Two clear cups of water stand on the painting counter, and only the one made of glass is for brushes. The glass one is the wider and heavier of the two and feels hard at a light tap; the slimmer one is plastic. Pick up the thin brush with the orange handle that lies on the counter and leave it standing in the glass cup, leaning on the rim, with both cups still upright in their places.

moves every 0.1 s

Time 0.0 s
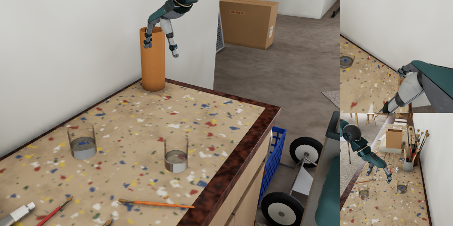C530 R494575472501600500430500572096t515488623i521606624m504606625e577513390

R500501500
Rm500498500
Ri498500500m500481499
Ri496500500m500456485
Ri495500500m501445462
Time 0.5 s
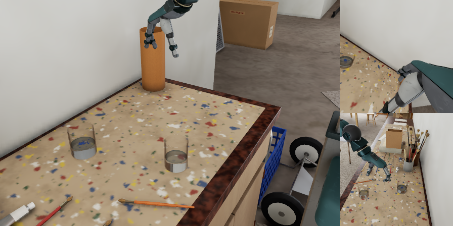C530 R494575472501600500430500572086t515488623i518605624m504573618e577513390

Rm502459456
Ri498500500
Rm501496487
Rm501499493
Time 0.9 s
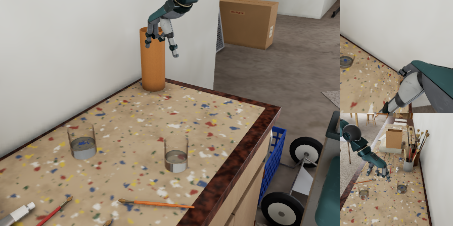C530 R494575472501600500430500572071t515488623i516605624m506544579e577513390

Rt500501500i499499500m500500495
R500506492500501502500t500511501i499489501
R499515479500503505500t500514501
R497523466499504509500t500514499i500486496
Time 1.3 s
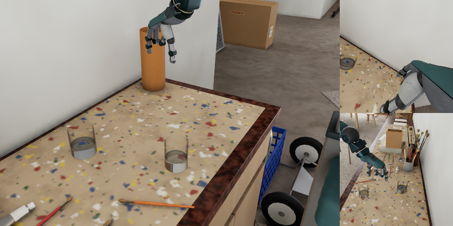C530 R494579466495600500432497574055t515499624i515594625m506544574e579512387

R496527458499504511500t500511493i500487489
R496530455498504512500t500513485i501486483
R496532453497504512500t500511485i501489487
R496532452496503512500t501511489i501495493
